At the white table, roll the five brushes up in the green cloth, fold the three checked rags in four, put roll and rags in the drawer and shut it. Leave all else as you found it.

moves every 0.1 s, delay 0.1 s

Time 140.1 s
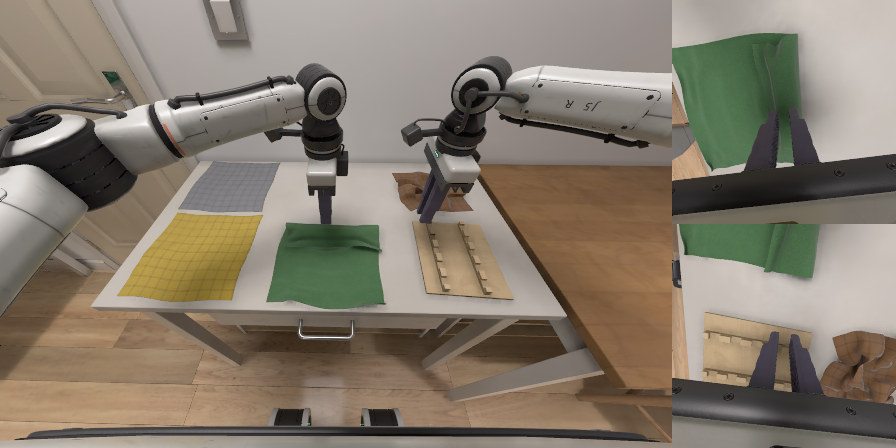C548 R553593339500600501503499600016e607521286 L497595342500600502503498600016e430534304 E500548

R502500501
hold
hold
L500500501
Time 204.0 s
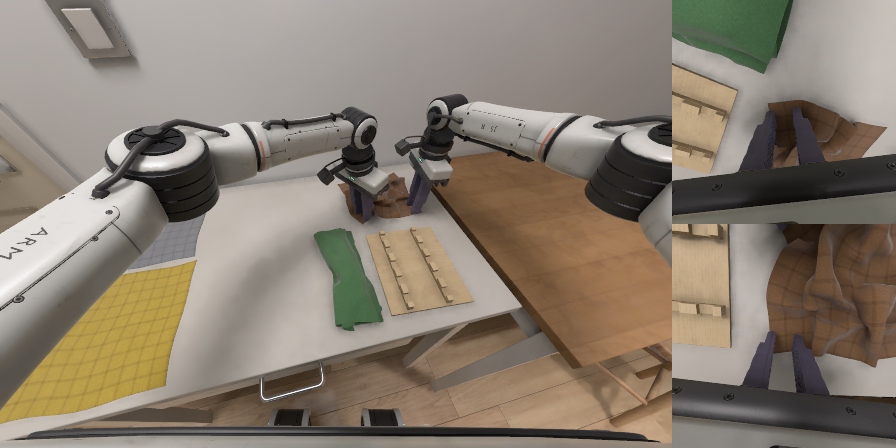C548 R559614367500600500490500599024e586534298 L521613361514598512433501574024e456537303 E500548

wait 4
R500502500 L500502500
hold
R500502500 L501503501
R500503500
L500503500
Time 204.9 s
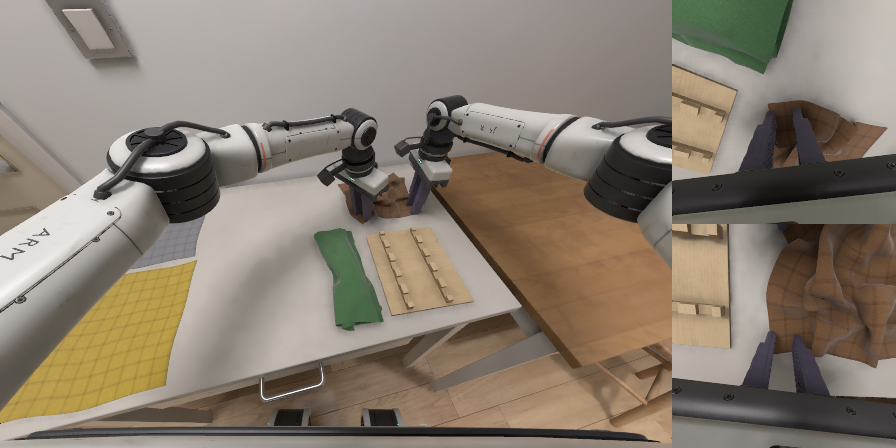C548 R559614368500600500490500599024e586535299 L521614361514598513433500574024e456537303 E500548

R500504500
hold
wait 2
R500503500500500500492 L500504500500500500492
hold
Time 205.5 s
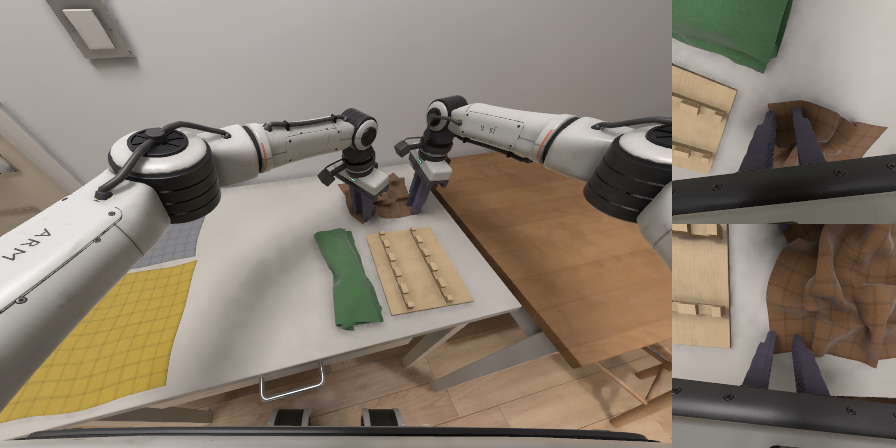C548 R559614368500600500490500599024e586535299 L521614361514598513433500574024e456537303 E500548

R500504500
L500504500499500500500
R500503500499500500492 L501504500499500500493
hold
